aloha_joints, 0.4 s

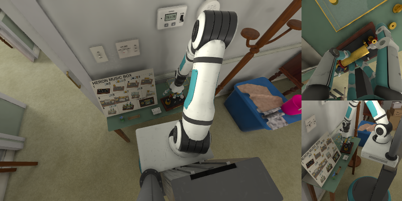R joints 18 38 124 1 19 151, 454 -128 88, 0 0 -100, -98 -18 0, 19, tips 0 -19 146, 91 -30 145, 10 14 145, -10 14 146, -89 -29 145. Torso joints 767. Camera 6 172 915, 46 -10 -88, -21 -98 0
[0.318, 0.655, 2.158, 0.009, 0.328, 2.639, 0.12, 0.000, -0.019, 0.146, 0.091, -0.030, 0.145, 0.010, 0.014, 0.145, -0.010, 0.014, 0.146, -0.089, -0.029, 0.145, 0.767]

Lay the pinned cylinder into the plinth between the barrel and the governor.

[0.318, 0.671, 2.152, 0.007, 0.317, 2.631, 0.03, 0.000, 0.001, 0.133, 0.091, -0.030, 0.145, 0.009, -0.002, 0.137, -0.009, -0.002, 0.138, -0.089, -0.029, 0.145, 0.767]
